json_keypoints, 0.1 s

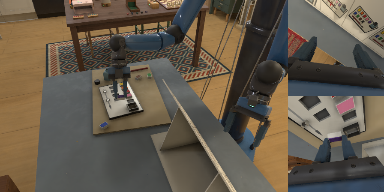R 654 -112 894, 24 44 -87, -88 48 0, 31. L 435 353 929, 47 18 -87, 17 -98 -11, 94. Base. Camera 981 619 1505, -41 -67 -62, -85 53 -1
{"right": {"points": [624.7, -164.8, 997.6, 675.8, -124.6, 893.6, 631.3, -100.1, 893.6]}, "left": {"points": [379.5, 331.2, 1032.9, 445.3, 296.8, 922.7, 425.6, 408.4, 935.0]}, "base": [0.0, 0.0, 0.000]}

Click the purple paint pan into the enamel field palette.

{"right": {"points": [598.0, -171.3, 987.3, 623.7, -111.6, 885.9, 604.0, -106.4, 886.1]}, "left": {"points": [379.4, 331.2, 1032.9, 445.2, 296.9, 922.7, 425.4, 408.4, 935.1]}, "base": [0.0, 0.1, 0.000]}
